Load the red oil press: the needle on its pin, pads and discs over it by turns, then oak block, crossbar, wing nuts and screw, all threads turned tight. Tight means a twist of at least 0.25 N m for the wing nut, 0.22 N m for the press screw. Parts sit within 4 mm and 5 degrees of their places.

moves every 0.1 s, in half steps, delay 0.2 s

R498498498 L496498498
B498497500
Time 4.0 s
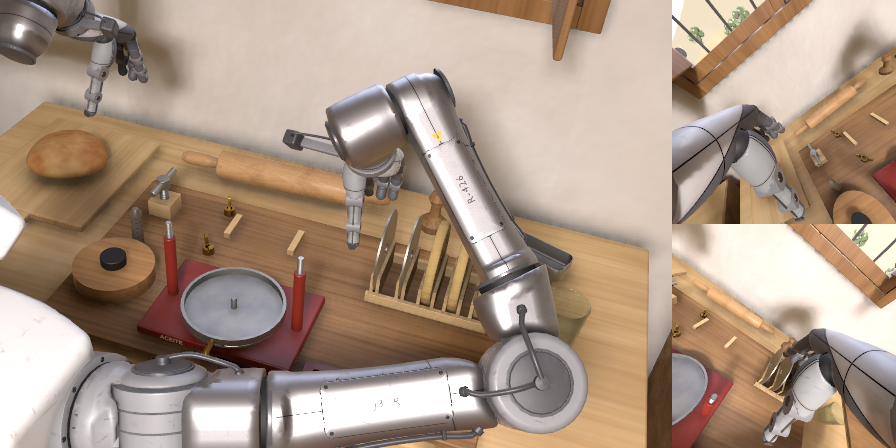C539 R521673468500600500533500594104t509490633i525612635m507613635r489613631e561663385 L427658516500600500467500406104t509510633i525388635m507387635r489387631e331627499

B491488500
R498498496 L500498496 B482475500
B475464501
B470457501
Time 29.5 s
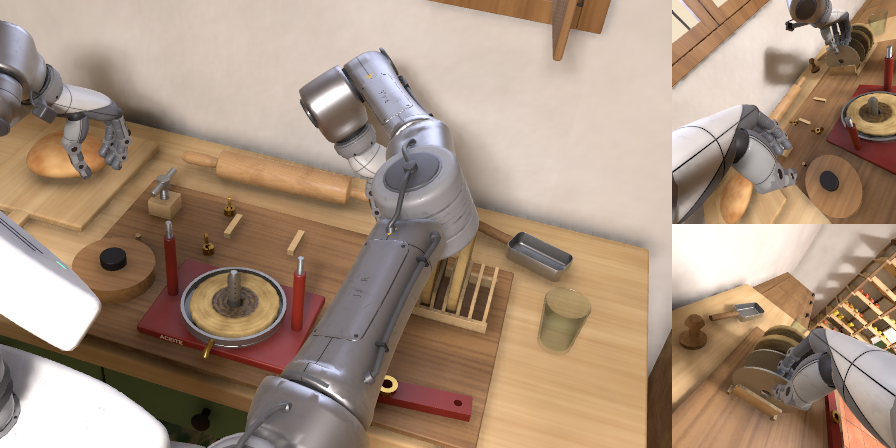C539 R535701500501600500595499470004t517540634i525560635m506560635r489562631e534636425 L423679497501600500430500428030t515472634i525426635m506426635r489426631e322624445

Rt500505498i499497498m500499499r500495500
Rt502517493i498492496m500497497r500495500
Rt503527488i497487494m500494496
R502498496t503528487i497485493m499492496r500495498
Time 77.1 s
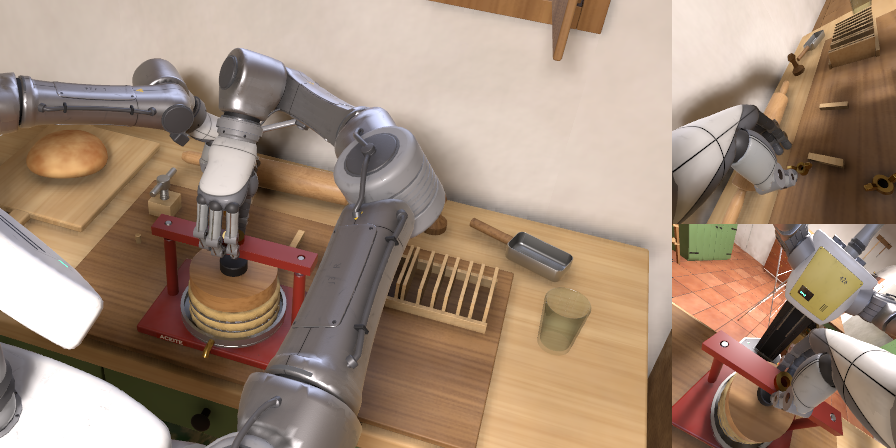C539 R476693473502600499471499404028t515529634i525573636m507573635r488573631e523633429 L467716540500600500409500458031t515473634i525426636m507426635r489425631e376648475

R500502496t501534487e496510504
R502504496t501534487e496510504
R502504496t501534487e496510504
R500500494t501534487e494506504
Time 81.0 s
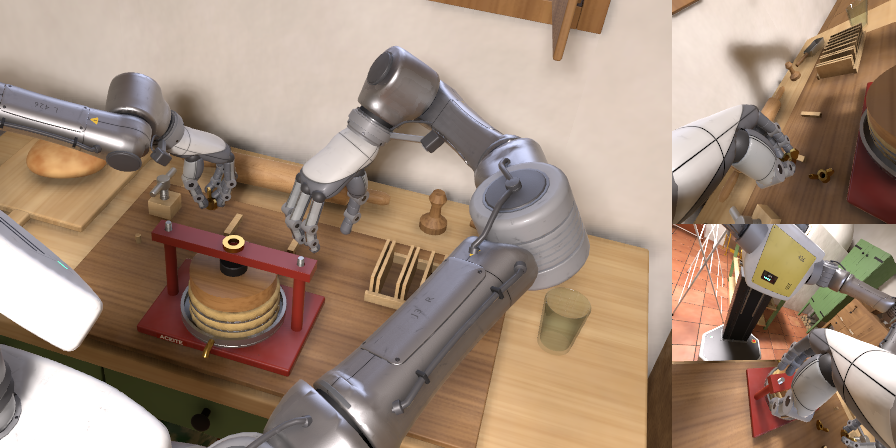C539 R515681465500600500412500452044t514521634i525581636m507581635r489582632e562625399 L460705514502600502416503445009t517462633i525436636m507437635r489440630e355633468

R563494485500536500500 L475436408500486498500t502473489e466464473
R541494491500526500500 L475438410500486498500t502473489r500502500e470460472
R522496496502516500500 L474446418498486500500t502474489
R508498497 L479462432498488500500t502474489
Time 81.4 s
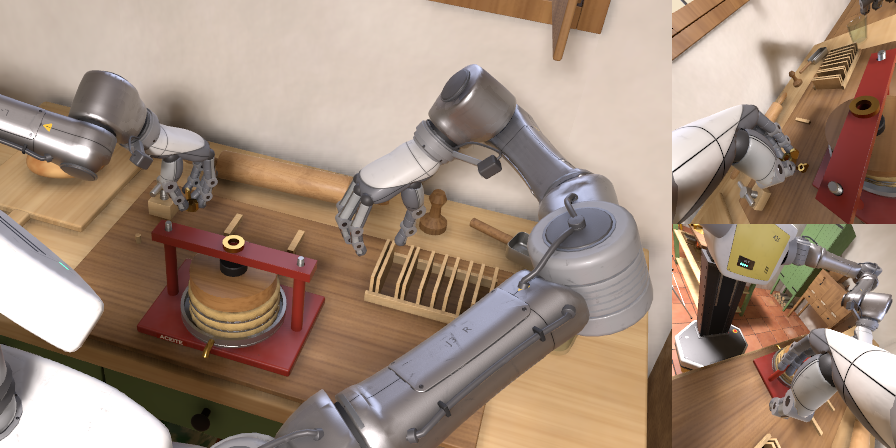C539 R530680462500600499402500481044t514521634i525581636m507581635r489582632e570626387 L455692495503600504423505436009t517462633i526436636m507437635r489441630e345625462

L486478451500492500500t502474489r500502499
L492494471500494502500t502474489
L495504486t502474489
Lt500482493i497515494m499506497r501500500
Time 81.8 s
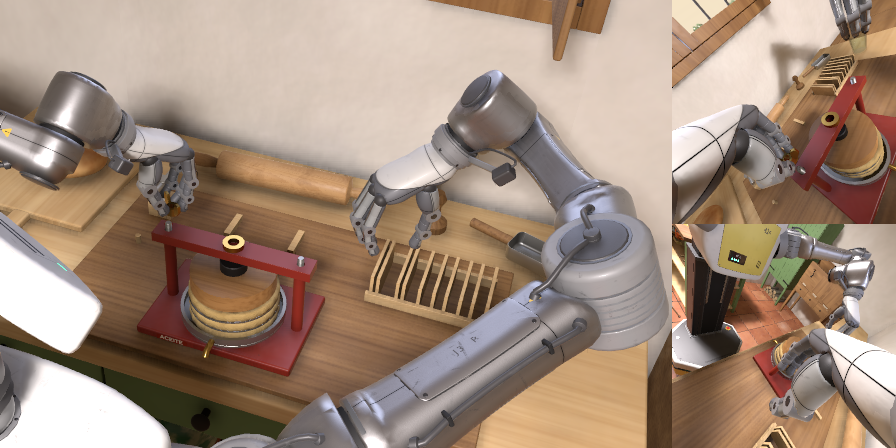C539 R533680462500600500401500486044t514521634i525581636m507581635r489582632e571626386 L451685482503600505429506430009t517462633i526436636m507437635r489441630e342622459

Lt500482493
Lt500482493
Lt500482494
Lt500482494m500505498
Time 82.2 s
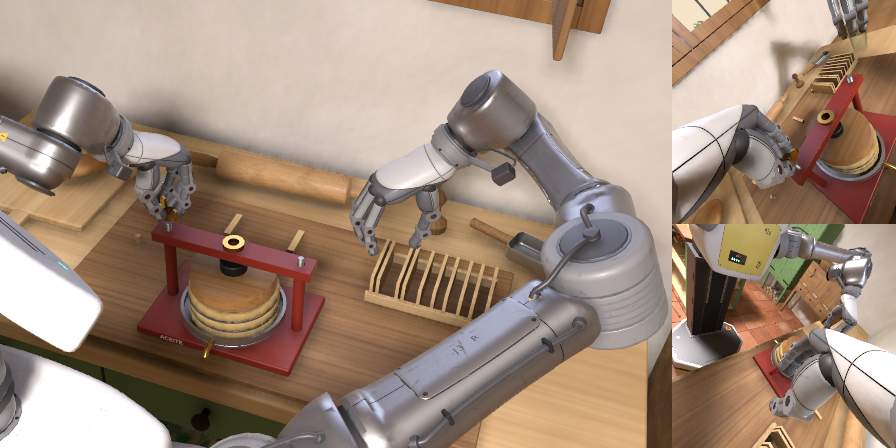C539 R532680462500600500401500486044t514521634i525581636m507581635r489582632e571626386 L451686481502600504429505429009t516462633i526436635m506437634r489442630e342622459

Lt500482494
R498498500 L498500500t500482493
R496498500 Lt500482493
Lt500482493
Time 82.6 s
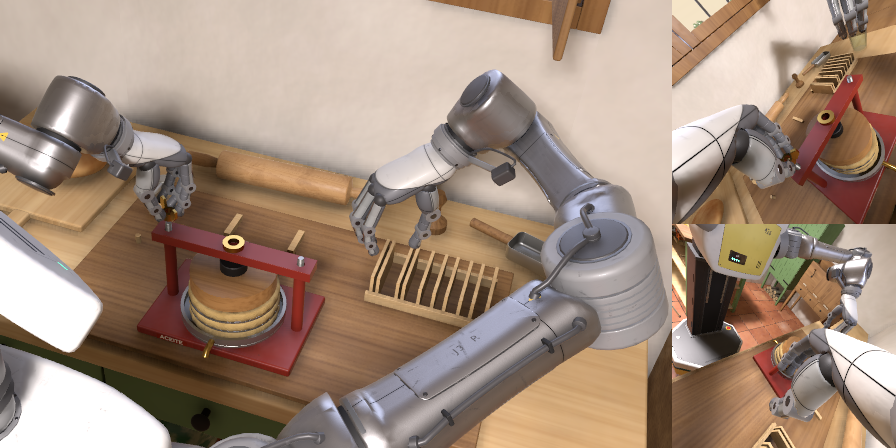C539 R532680462500600500401500486044t514521634i525581636m507581635r489582632e571626386 L451686481502600504429505429010t516463634i526437635m506437634r489442630e342622459

Lt500482494
Lt500482494
Lt500482494
L498500498t500482494
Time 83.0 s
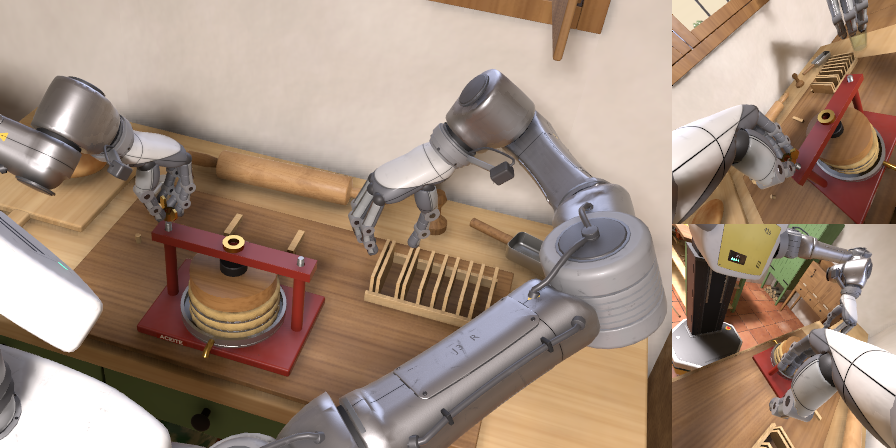C539 R532680462500600500401500486044t514521634i525581636m507581635r489582632e571626386 L450686481502600504429505429009t516463633i526437635m506437634r489442630e342622459

L496504496t500482494r500499500
L496508496t500482493i497515494
L496508496t500482493
L498510498t500482494
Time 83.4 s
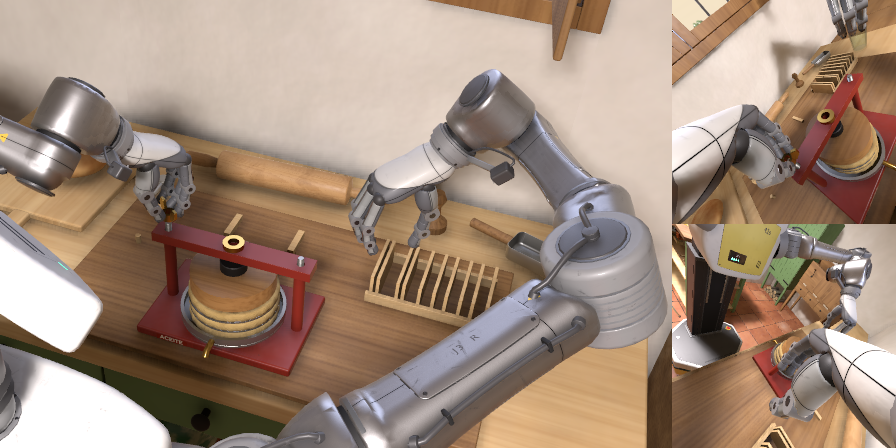C539 R532680462500600500401500486044t514521634i525581636m507581635r489582632e571626386 L450687481502600504429505429010t516463634i526437635m506437635r489441630e342623459

L498510498t500482494
L498510498t500482494
L498510498t500482494
L498506498502512500500t499482494
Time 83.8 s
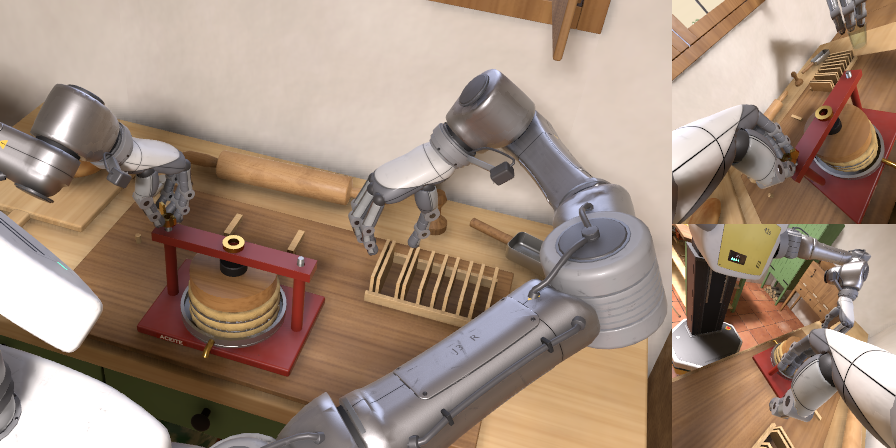C539 R532680462500600500401500486044t514521634i525581636m507581635r489582632e571626386 L450689481502600504429505429010t516463634i526436635m506437635r489441630e342625460

L498498498500500500500t500479492i497517493m500506498
L498500498t500478491i497518492
Lt500478491r500501500
Lt500478491i496517493m500506497
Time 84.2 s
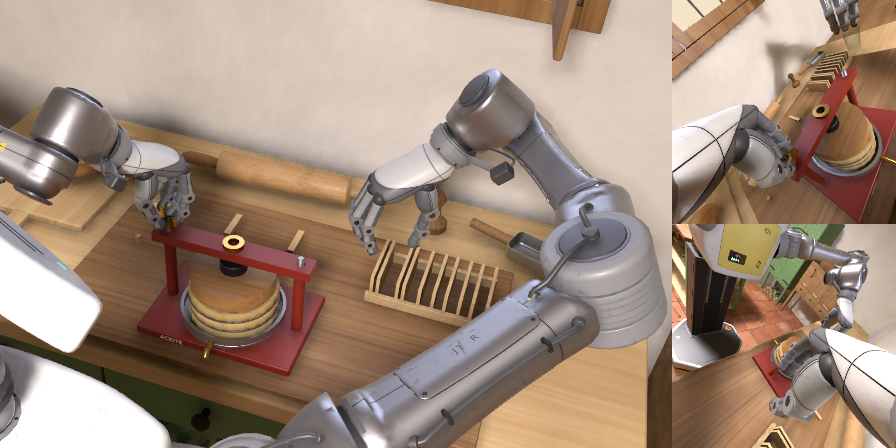C539 R532680462500600500401500486044t514521634i525581636m507581635r489582632e571626386 L450690481503600504429505430009t516462634i526437635m506437635r489440630e342625460

Lt500478492
Lt500478492
L498502498502502500500t500475490i495519492m500508496r500502499
L498504498502516500500t500474489
L498502500500532500500t500474489i496520491
L498502500498538500500t500474489
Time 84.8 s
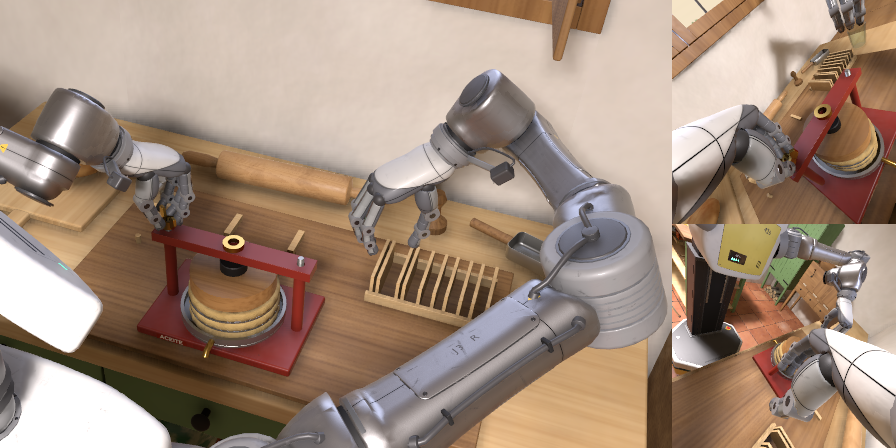C539 R532680462500600500401500486044t514521634i525581636m507581635r489582632e571626386 L450690481503600505426506433009t516462633i524436635m506437635r489442630e341626459

L498504500500538500500t500474490
L498502500500540500500t500474489
L498502500500538500500t500474489m501507497
L498502500500522498500t500474489e502490496
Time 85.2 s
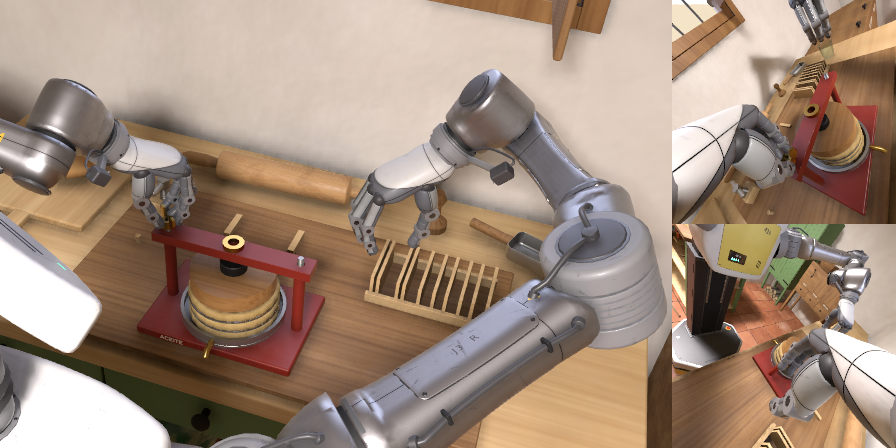C539 R532680462500600500401500486044t514521634i525581636m507581635r489582632e571626386 L450690481504600504411505454009t516462634i523436635m505438634r489442630e338625458

Lt500474489
L498502500500502500500t499474489r500500501
Lt499474489
Lt499474489r500501500
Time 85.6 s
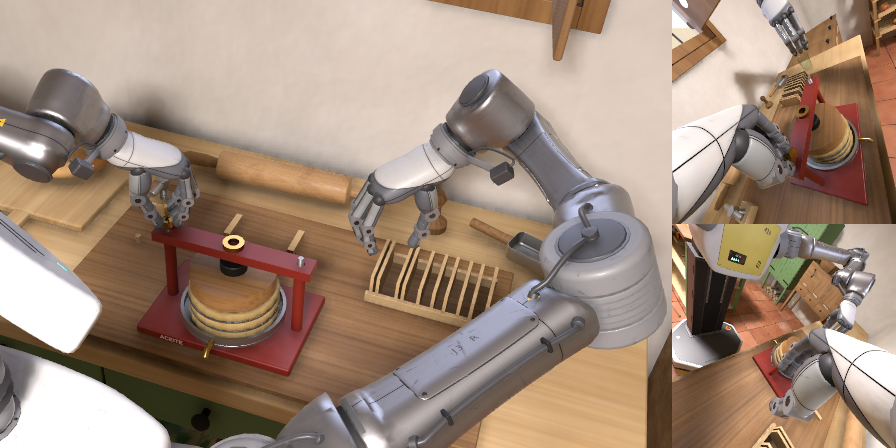C539 R532680462500600500401500486044t514521634i525581636m507581635r489582632e571626386 L450690481505600503406506466009t516462633i523436635m506437635r489441630e338623457

L498498498t499474489r500503499
Lt499474489
Lt498474489
Lt498474489
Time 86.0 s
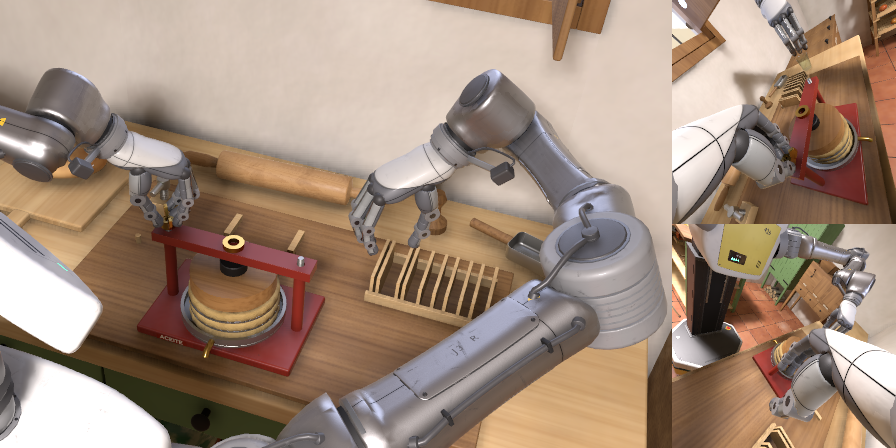C539 R532680462500600500401500486044t514521634i525581636m507581635r489582632e571626386 L450690481505600503406506467009t516462633i523436635m506437635r489441631e338623457

Lt498478491i499518492m500506497
L498502500500504500500t499491497i500508498m500503499r500501500
L498502500500508500500t500501500i499500500m500499500r500499500
L498502500i499499500
L498504500500504500500i499499500
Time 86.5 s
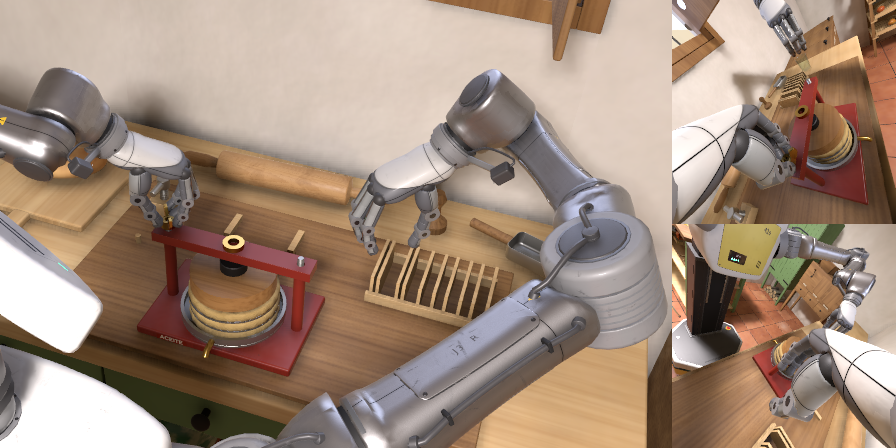C539 R532679462500600500401500486044t514521634i525581636m507581635r489582632e571626386 L450690481505600503405506469011t516464634i524436636m506437635r488441631e338623457

Lt500500499m500499500r500498500
Lt500502500i499498500m500497500r500497500
Lt499506500i500495499m500493500r500492500
Lt498510500i501490499m500490500r500487500
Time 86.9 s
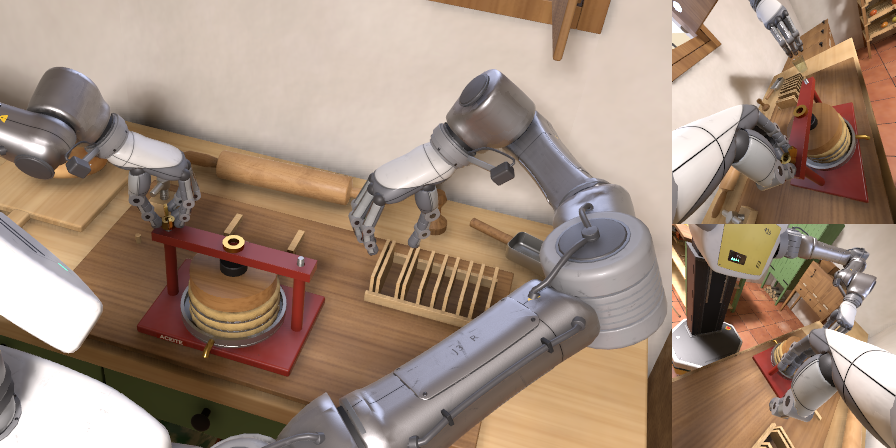C539 R532680462500600500401500486044t514521634i525581636m507581635r489582632e571626386 L450690481505600503404506471015t516465633i523433636m506435635r488439631e338623457

L502492506498508506500t498510500i502488499m501489500r500490500
L505486514495520512500t499508500i501492500m501491500r500489500
L516486521495518510500t499504501r500492500
L526494524498508504500i501500501
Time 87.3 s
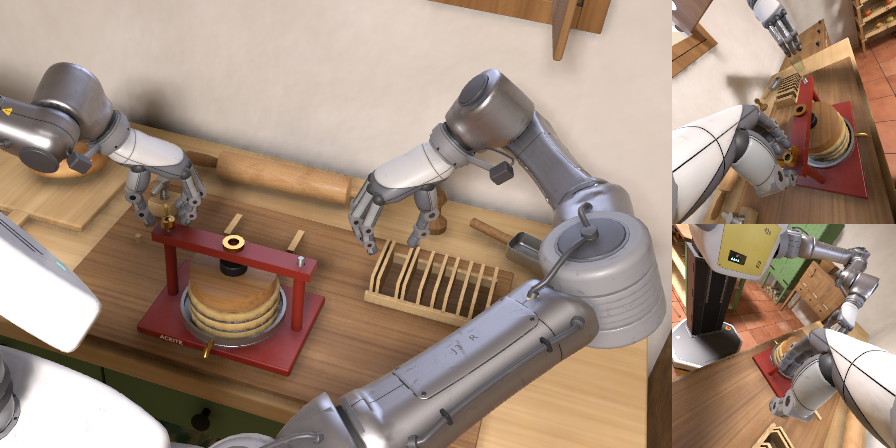C539 R532679462500600500401500486044t514521634i525581636m507581635r489582632e571626386 L450689483501600501403501478039t514476633i524421635m507422635r488425631e341621457

L537498521500502500500
L545498511e551498522
L547498491502502500500e547496517
L540498471t501496499e537494511
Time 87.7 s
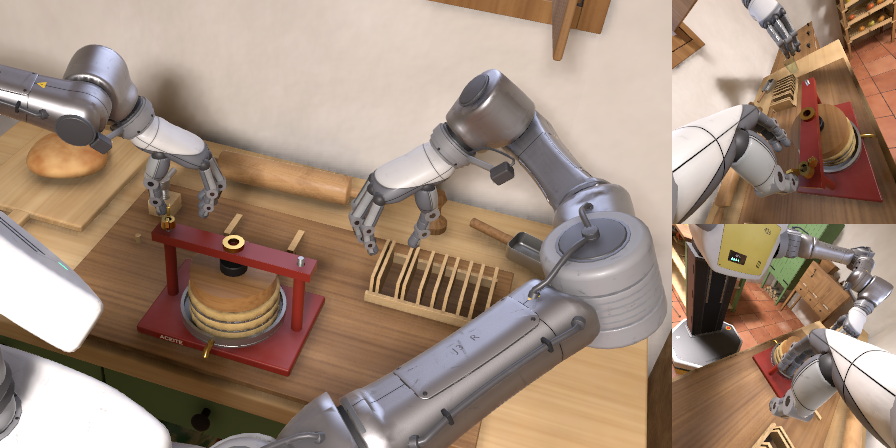C539 R532680462500600500401500485044t514521634i525581636m507581635r489582632e571626386 L458689487499600499402499482045t513482635i525421636m507420635r488420631e350621461

L521498455500502498500t501494499e512492501
L498498446t501494499
L471498454
L452500470500500500500t500499500
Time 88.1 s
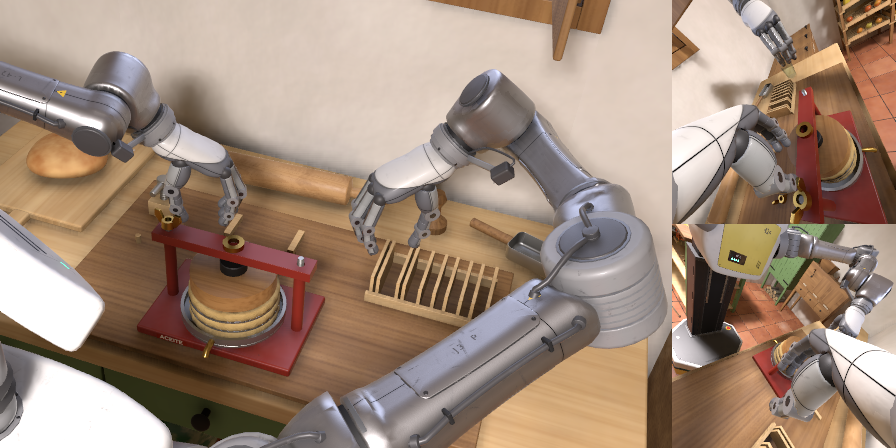C539 R532680462500600500401500485044t514521634i525581636m507581635r489582632e571626386 L463689480499600500401499483040t514476634i525421636m507420635r488420631e353618462

L448502498500502500500t500502500
L454502523t499504501
L473502540t499506501
L494500548500502500500t499506501
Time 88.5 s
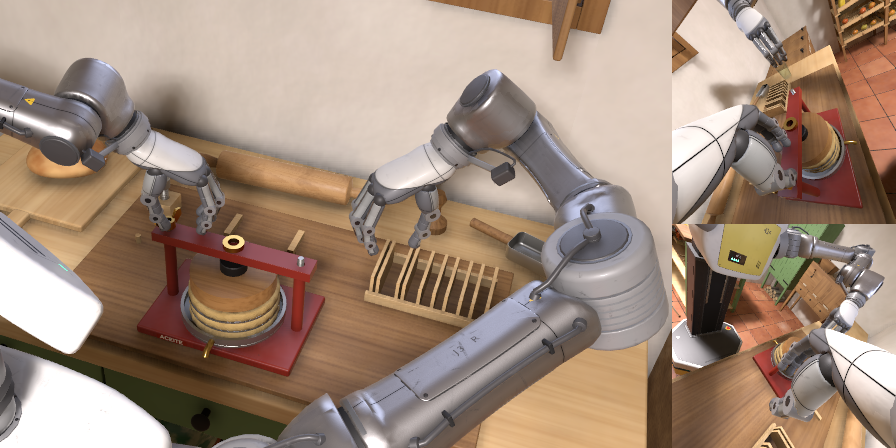C539 R532679462500600500401500486044t514521634i525581636m507581635r489582632e571626386 L454689478500600500401500484036t515473633i525421636m507420635r488420631e344620458

L521498542t499506501e535504519
L542498527e551500522
L548498502500502500500e551498520
L544498477t501497499
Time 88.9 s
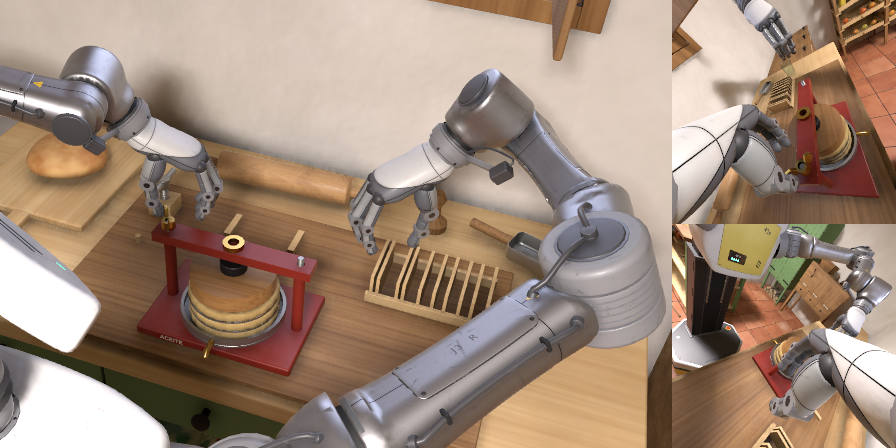C539 R532680462500600500401500485044t514521634i525581636m507581635r489582632e571626386 L457689487499600500401499485046t513483635i525421636m507420635r488420631e349620461

L527498458502502500500t501495499
L506498446t501492499
L482498451t501493499
L461500461500500498500
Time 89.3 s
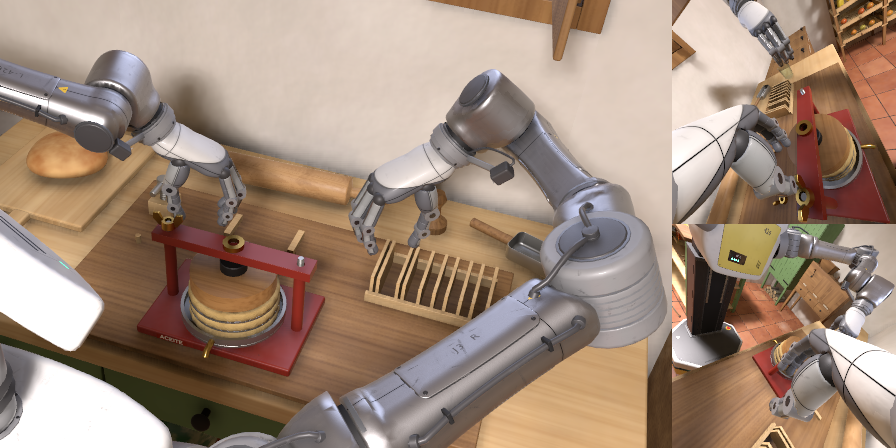C539 R532680462500600500401500485044t514521634i525581636m507581635r489582632e571626386 L463689481499600500401499487043t514480634i525421636m507420635r488420631e353619462

L449502486
L449502514498502500500t499503501
L465500536t499505501
L487500547500502500500t499506501e506508506
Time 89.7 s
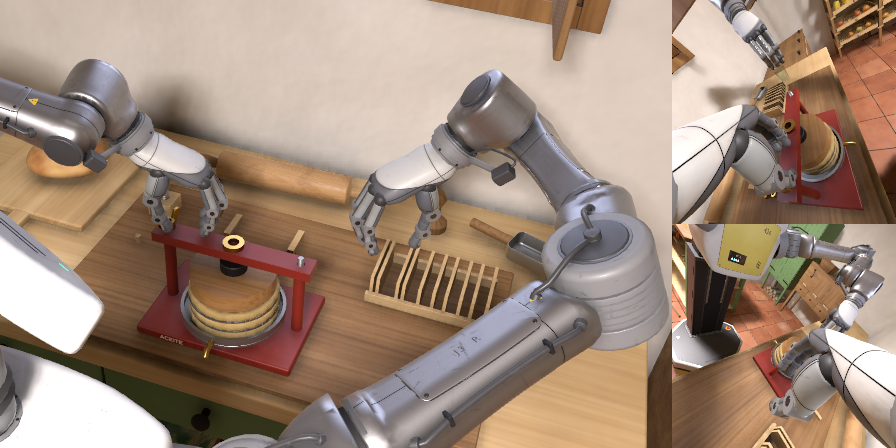C539 R532679462500600500401500486044t514521634i525581636m507581635r489582632e571626386 L454689477500600500401500488036t515473633i525421636m507420635r488420631e345620459

L513500545t499506501e527504514
L536498535t499504501e545504521
L547498510500502500500e549502522
L549498486t500498500
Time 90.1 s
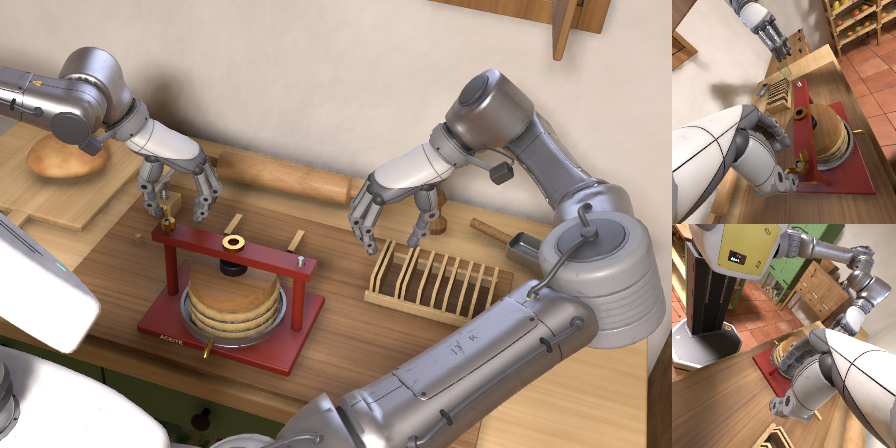C539 R532680462500600500401500485044t514521634i525581636m507581635r489582632e571626386 L456689487499600500401499488045t513482635i525421636m507420635r488420631e348621461

L535498464502502500500t501495500
L514498449t501493499
L490498447t501493499
L467498455500502498500t501495499
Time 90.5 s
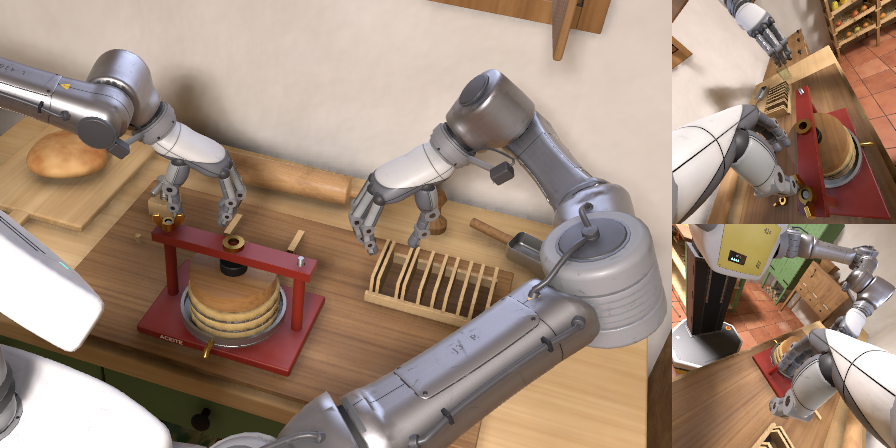C539 R532680462500600500401500485044t514521634i525581636m507581635r489582632e571626386 L463689481499600500400499490044t513481635i525421636m507420635r488420631e354619462

L451500480
L446502504e461504485
L458502527t499504501
L477500544500502500500t499505501
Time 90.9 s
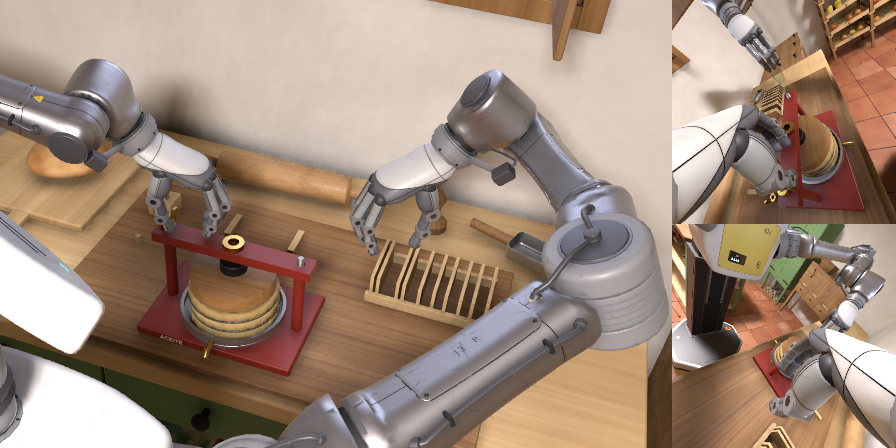C539 R532679462500600500401500486044t514521634i525581636m507581635r489582632e571626386 L455689477500600500400500491036t515473633i525421636m507420635r488420631e346619459

L491500535t499506501
L497500516
L500496502500500500500t500502500
hold
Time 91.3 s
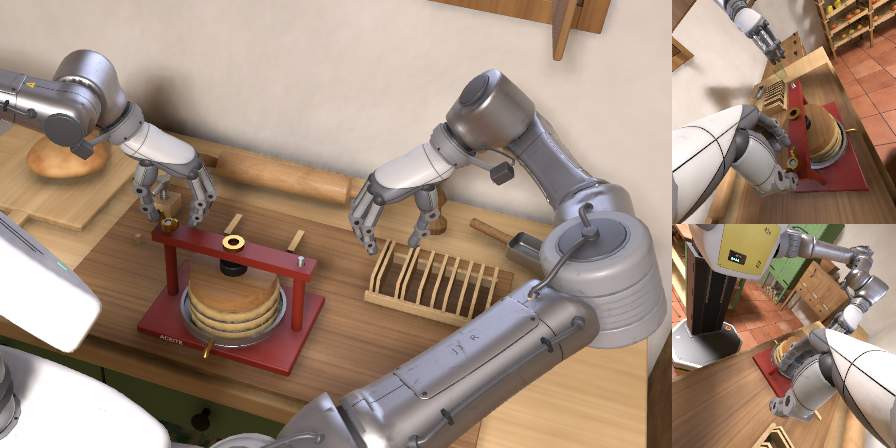C539 R532680462500600500401500485044t514521634i525581636m507581635r489582632e571626386 L452690483500600500400500492042t514479634i525421636m507420635r488420631e344621459

hold
L517500513
L534500525t500499500
L545500513500502500500t500497500
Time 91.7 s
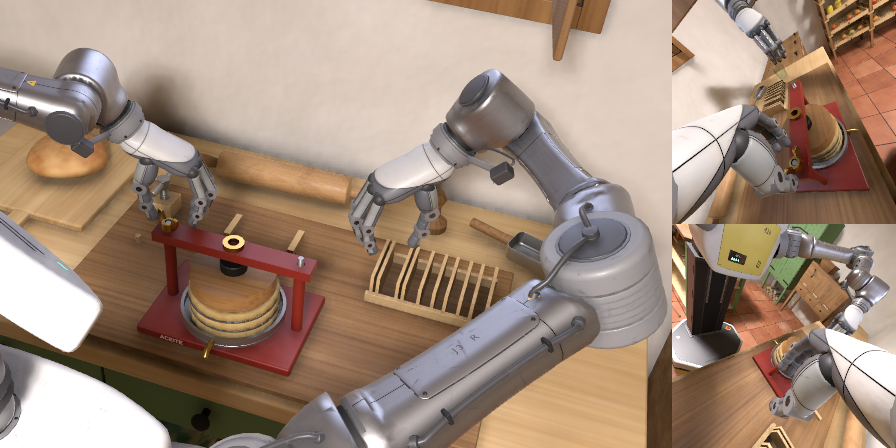C539 R532679462500600500401500486044t514521634i525581636m507581635r489582632e571626386 L453689484500600500400500492045t513481634i525421636m507420635r488420631e346621460

L547500491t501496499
L537498467502502500500t501495499e536488507
L520498451t501494499e518484499
L494498447500502500500t501494500e492490493
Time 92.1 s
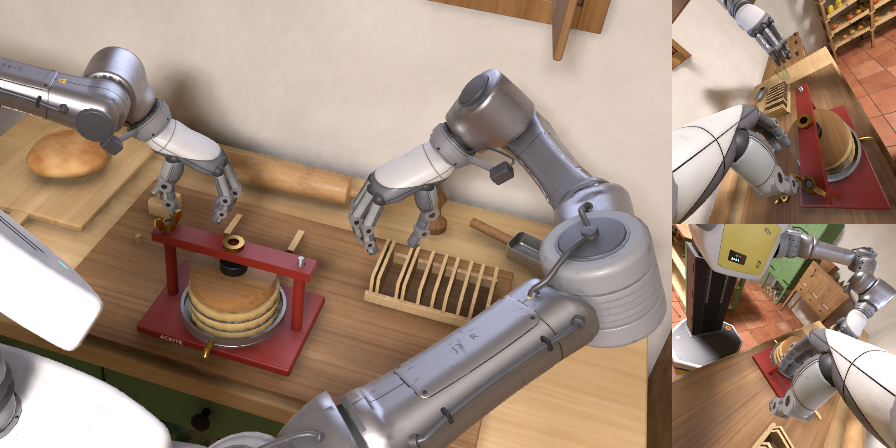C539 R532680462500600500401500485044t514521634i525581636m507581635r489582632e571626386 L463690484499600500400499493045t513482634i525421636m507420635r488420631e354620463

L469498454t501495500e473496488
L452500476e459504485
L448500500500502498500t500502500e459510487
L458502525t499504501
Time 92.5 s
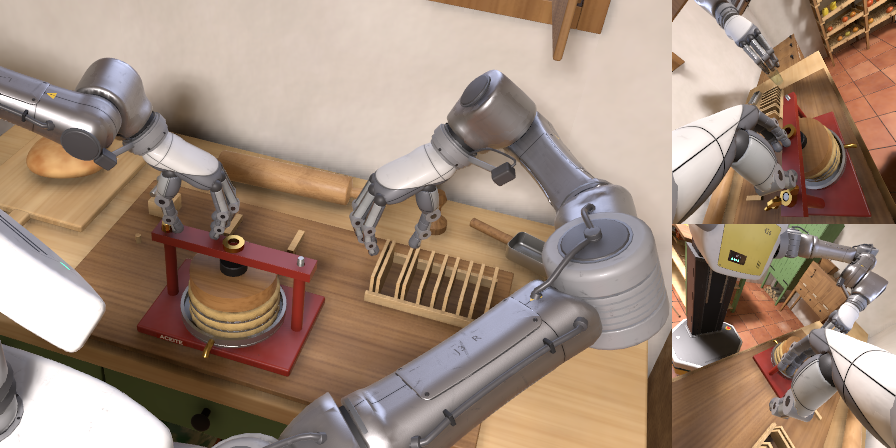C539 R532680462500600500401500486044t514521634i525581636m507581635r489582632e571626386 L458689476499600500400499494036t515472633i525421636m507420635r488420631e349618460

L473502540t499506501
L491500541t499507501
L503498534t499507500
L503498512500502500500
